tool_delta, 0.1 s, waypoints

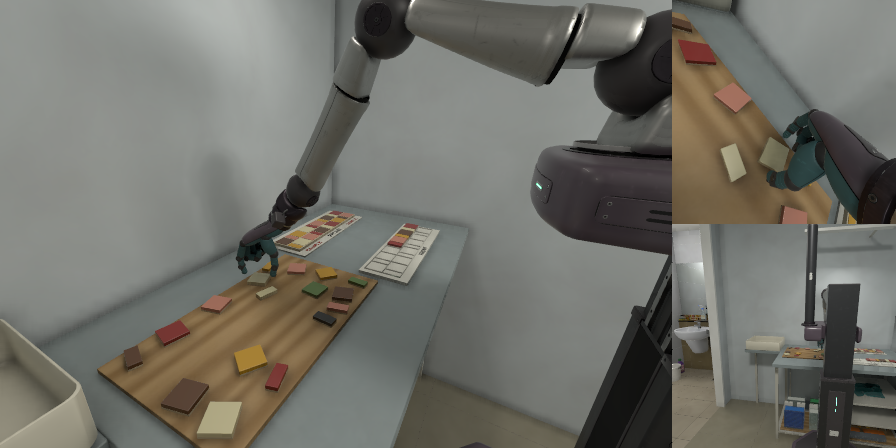R -184 371 661, 0 100 0, -99 0 14, 39, tips 15 10 125, 15 84 126, 7 44 74, -10 40 66, -22 39 60. Base. Camera 1212, 1 35 94, 100 -2 0

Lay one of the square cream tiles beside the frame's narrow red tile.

R500500508500500500497t500503500i500495500m500499499r500500500l501500499 B500500500
